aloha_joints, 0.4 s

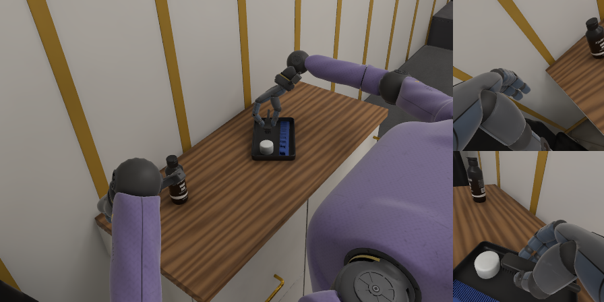R joints 86 40 -67 59 111 -70 -12, 639 -242 62, -31 41 -86, 82 57 -3, 16, tips 17 23 105, 26 54 106, 7 54 106. L joints 112 72 -72 113 81 -88 41, 503 360 225, 0 0 -100, -100 0 0, 83, tips 17 11 104, 26 -92 107, 7 -92 107. Torso joints 266. Camera -34 627 822, 55 -56 -62, -75 -65 -8
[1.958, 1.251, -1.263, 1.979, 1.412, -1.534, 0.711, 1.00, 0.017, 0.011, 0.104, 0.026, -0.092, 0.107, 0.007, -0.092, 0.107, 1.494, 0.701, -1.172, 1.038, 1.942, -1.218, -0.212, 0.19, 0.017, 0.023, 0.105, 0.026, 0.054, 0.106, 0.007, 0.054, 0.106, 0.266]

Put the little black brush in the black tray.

[1.958, 1.251, -1.263, 1.978, 1.412, -1.535, 0.711, 1.00, 0.017, 0.011, 0.104, 0.026, -0.092, 0.107, 0.007, -0.092, 0.107, 1.479, 0.692, -1.166, 1.010, 1.943, -1.222, -0.257, 0.01, 0.019, 0.043, 0.098, 0.026, 0.040, 0.099, 0.007, 0.047, 0.103, 0.266]
